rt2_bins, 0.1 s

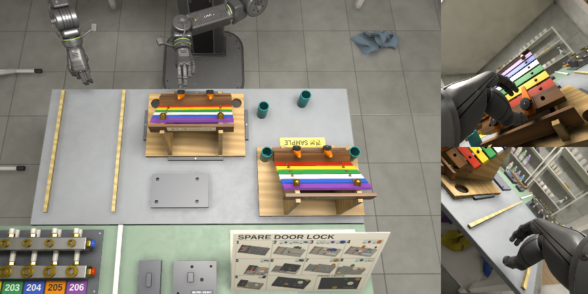R 449 -374 90, 10 0 -100, 98 20 10, 30, tips 13 18 104, 20 61 105, 5 61 106, -8 34 56, -18 33 50. L 489 -46 108, 76 1 -65, -64 -18 -74, 44, tips 12 -11 104, 21 -67 105, 5 -68 105, -8 -34 50, -18 -33 46. Base. Camera 1126 77 1246, -34 1 -94, 1 100 0

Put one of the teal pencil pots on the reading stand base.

0 128 128 128 128 128 128 159 128 128 128 128 128 128 128 128 128 128 128 128 128 128 128 124 143 129 135 138 126 89 128 128 128 128 128 128 128 128 128 128 128 128 128 128 128 128 128 128
